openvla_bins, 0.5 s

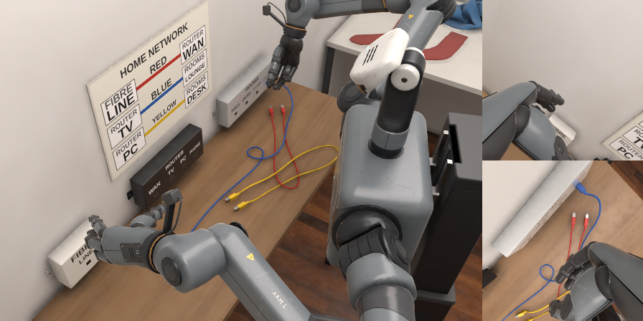R 88 -227 1448, -43 88 -21, 21 32 92, 25, tips 17 26 123, 25 68 125, 6 68 124, -13 41 67. L -200 103 900, -12 -26 96, 97 -24 6, 96, tips 17 13 122, 29 -106 123, 6 -107 125, -18 -107 121. Base. Camera 1077, 0 -71 -71

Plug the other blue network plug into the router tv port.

88 183 75 173 89 88 67 128 128 128 128 128 128 128 128 128 128 128 128 128 128 128 128 128 128 255 128 128 128 128 128 128 128 128 128 128 128 128 128 128 128
